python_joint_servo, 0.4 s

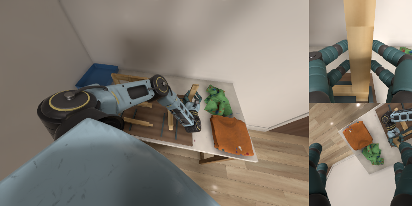R joints 163 17 -137 67 -25 109 122, 410 -160 616, 0 0 -100, 0 100 0, 112, tips 19 -66 131, 19 66 131, -19 66 131, -19 -66 131. L joints 68 4 -128 69 2 -103 -136, 583 135 134, 86 51 1, 51 -86 -2, 27, tips 19 21 130, 19 -22 130, -19 -22 130, -19 21 130. Torso joints 774. Base. Head 41 56. Camera 103 45 662, 42 36 -83, 65 -76 0
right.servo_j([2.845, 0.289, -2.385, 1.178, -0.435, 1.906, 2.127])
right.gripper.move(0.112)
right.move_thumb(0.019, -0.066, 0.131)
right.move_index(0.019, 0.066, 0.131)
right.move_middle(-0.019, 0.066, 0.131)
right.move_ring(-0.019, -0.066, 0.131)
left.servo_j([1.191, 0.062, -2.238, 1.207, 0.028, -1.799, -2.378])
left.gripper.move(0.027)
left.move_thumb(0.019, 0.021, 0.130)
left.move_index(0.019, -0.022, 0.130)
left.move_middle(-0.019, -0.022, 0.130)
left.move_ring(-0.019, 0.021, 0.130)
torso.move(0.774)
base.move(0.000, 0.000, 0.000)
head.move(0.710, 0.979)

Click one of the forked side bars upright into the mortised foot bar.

right.servo_j([2.841, 0.285, -2.384, 1.167, -0.435, 1.910, 2.125])
left.servo_j([1.195, 0.064, -2.238, 1.215, 0.030, -1.803, -2.380])
left.gripper.move(0.018)
left.move_thumb(0.019, 0.022, 0.130)
left.move_index(0.019, -0.023, 0.131)
left.move_middle(-0.019, -0.023, 0.130)
left.move_ring(-0.019, 0.023, 0.130)
torso.move(0.773)
head.move(0.707, 0.978)
